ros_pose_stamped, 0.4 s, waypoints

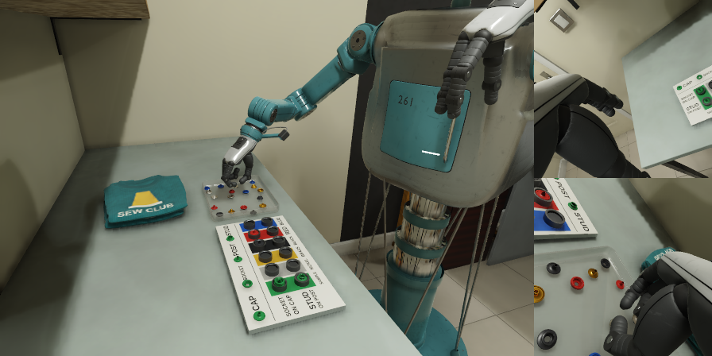R 479 -289 42, 4 1 -100, 99 17 4, 4, tips 17 33 106, 18 61 108, 7 43 74. L 398 221 349, 0 0 -100, -100 0 0, 96, tips 15 12 123, 21 -106 124, 4 -106 125. Base. Camera 866 431 429, -51 -76 -41, -83 56 0
right_pose: {position: {x: 0.4793, y: -0.2891, z: 0.0420}, orientation: {x: 0.645, y: 0.763, z: 0.018, w: 0.012}}
right_gripper: {position: 0.0038}
right_thumb: {thumb_x: 0.0171, thumb_y: 0.0333, thumb_z: 0.1062}
right_index: {index_x: 0.0180, index_y: 0.0608, index_z: 0.1083}
right_middle: {middle_x: 0.0067, middle_y: 0.0433, middle_z: 0.0742}
left_pose: {position: {x: 0.3980, y: 0.2215, z: 0.3495}, orientation: {x: 0.707, y: -0.707, z: 0.000, w: 0.001}}
left_gripper: {position: 0.0960}
left_thumb: {thumb_x: 0.0152, thumb_y: 0.0120, thumb_z: 0.1231}
left_index: {index_x: 0.0212, index_y: -0.1057, index_z: 0.1242}
left_middle: {middle_x: 0.0041, middle_y: -0.1062, middle_z: 0.1253}
base: {forward: 0.0000, left: 0.0000, turn_left: 0.000}

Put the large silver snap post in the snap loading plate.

right_pose: {position: {x: 0.4519, y: -0.3641, z: 0.0347}, orientation: {x: 0.678, y: 0.734, z: 0.016, w: 0.011}}
right_gripper: {position: 0.0040}
right_thumb: {thumb_x: 0.0172, thumb_y: 0.0333, thumb_z: 0.1062}
right_index: {index_x: 0.0180, index_y: 0.0615, index_z: 0.1082}
right_middle: {middle_x: 0.0066, middle_y: 0.0433, middle_z: 0.0744}
left_pose: {position: {x: 0.3980, y: 0.2216, z: 0.3495}, orientation: {x: 0.707, y: -0.707, z: 0.000, w: 0.000}}
